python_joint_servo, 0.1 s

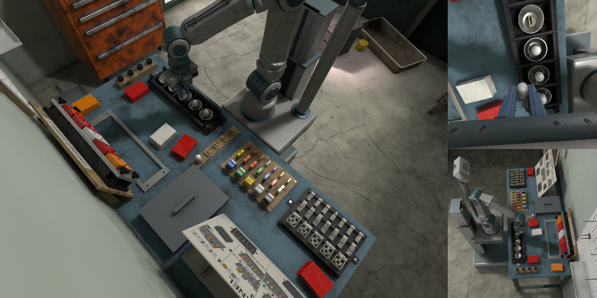R joints 12 -7 -14 120 -2 66 -110, 353 -149 129, 0 1 -100, -100 9 0, 19. Torso joints 368. Base. Camera 713 377 873, -36 -30 -88, -71 70 5
arm.servo_j([0.206, -0.117, -0.247, 2.103, -0.026, 1.157, -1.923])
arm.gripper.move(0.019)
torso.move(0.368)
base.move(0.000, 0.000, 0.000)

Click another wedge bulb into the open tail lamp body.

arm.servo_j([0.287, -0.075, -0.363, 2.062, -0.033, 1.153, -2.118])
arm.gripper.move(0.009)
